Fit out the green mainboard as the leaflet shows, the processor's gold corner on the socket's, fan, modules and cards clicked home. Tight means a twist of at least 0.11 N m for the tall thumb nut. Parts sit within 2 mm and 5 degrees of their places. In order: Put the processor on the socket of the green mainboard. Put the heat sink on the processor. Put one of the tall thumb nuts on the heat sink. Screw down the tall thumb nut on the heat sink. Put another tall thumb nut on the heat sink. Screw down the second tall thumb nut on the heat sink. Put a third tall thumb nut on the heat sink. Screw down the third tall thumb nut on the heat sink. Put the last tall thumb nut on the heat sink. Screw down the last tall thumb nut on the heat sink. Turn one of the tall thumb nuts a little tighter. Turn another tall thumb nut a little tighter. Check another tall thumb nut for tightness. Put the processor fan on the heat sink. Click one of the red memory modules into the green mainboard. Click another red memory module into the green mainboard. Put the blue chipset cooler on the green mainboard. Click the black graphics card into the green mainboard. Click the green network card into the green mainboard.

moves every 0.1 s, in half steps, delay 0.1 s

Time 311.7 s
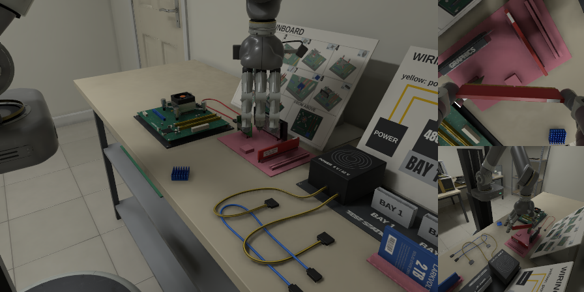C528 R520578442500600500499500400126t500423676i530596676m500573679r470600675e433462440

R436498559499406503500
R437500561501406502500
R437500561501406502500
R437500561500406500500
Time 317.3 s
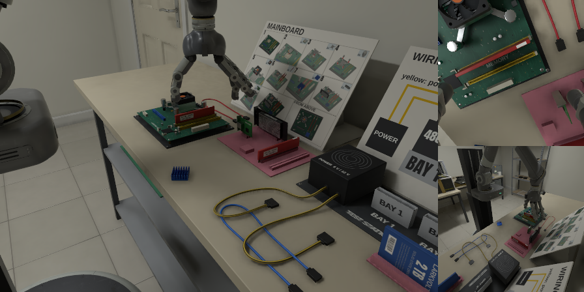C528 R490580472499600501600501496144t500415675i530625657m500583678r470622660e419452433

R557500446500598500500
R559500447499596498500
R558502447499596498500
R558500447499596498500r500503497
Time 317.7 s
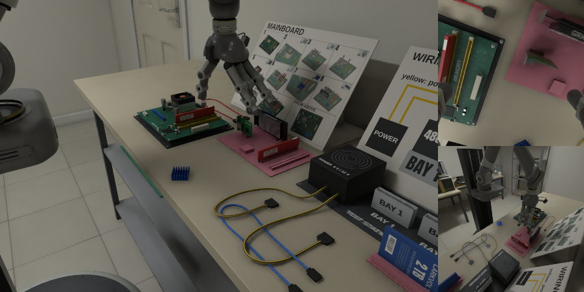C528 R503580460500600501569501427144t500415675i530625657m500583678r470621660e424455436

R558500447499596498500
R558500447499596498500
R558500447499596498500r500503497
R559500447499596498500
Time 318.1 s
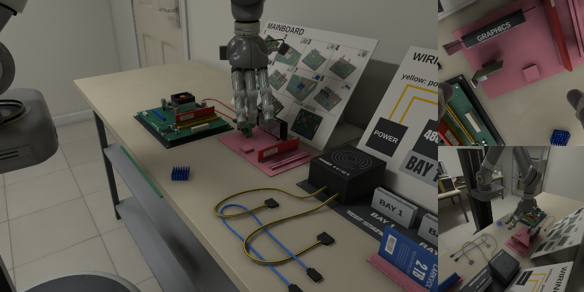C528 R516580448501600500499500400144t500415675i530625657m500583678r470620661e430460440

R559500447499596498500
R558502447499594498500r500503497
R553514453499586498500
R543528461500572500500r500503497
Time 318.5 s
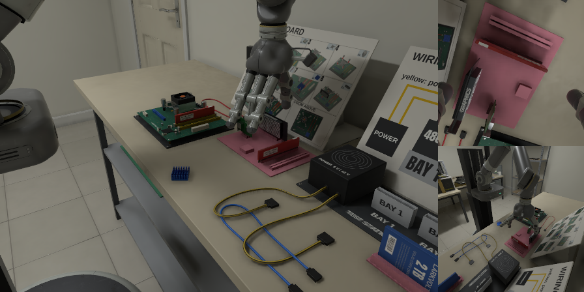C528 R529580436501600499431500427144t500415675i530625657m500583678r470618662e438469445

R525542476500542500500r500507494
R507546491499512498500r500507494
R499528498
hold
